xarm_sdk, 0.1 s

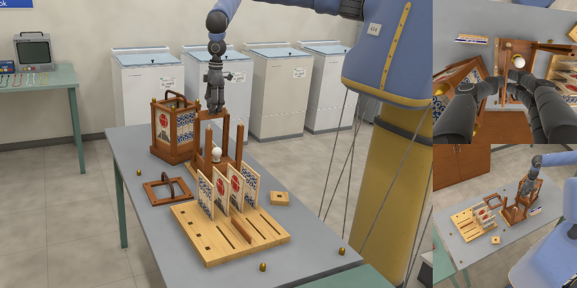R 649 -399 1072, 7 6 -100, 6 100 6, 0, tips 0 -11 176, 15 12 177, -15 11 177. Base. Camera 1362 958 1620, -43 -80 -42, -89 46 4
arm.set_servo_cartesian([649.3, -398.6, 1072.2, 176.4, 4.0, 176.3])
arm.set_gripper_position(0)
arm.move_thumb(0.0, -10.9, 175.8)
arm.move_index(15.2, 11.8, 176.9)
arm.move_middle(-15.2, 11.3, 177.4)
base.move(0.0, 0.0, 0.0)

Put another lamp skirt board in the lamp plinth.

arm.set_servo_cartesian([648.9, -399.0, 1069.2, 176.4, 4.0, 176.3])
arm.set_gripper_position(3)
arm.move_thumb(0.0, 8.5, 166.5)
arm.move_index(15.2, -4.0, 170.0)
arm.move_middle(-15.2, -7.5, 168.5)
